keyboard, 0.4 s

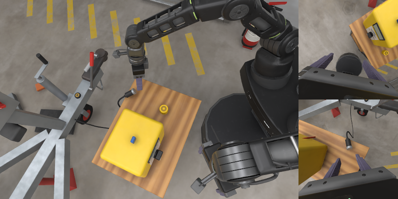R -125 848 429, -8 98 -20, -18 18 97, 56. L 130 685 36, 0 100 0, -35 0 94, 110. Camera 963, -8 92 37, 100 9 0

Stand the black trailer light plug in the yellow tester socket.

R> a25 f19 w5 k2 e2 j1
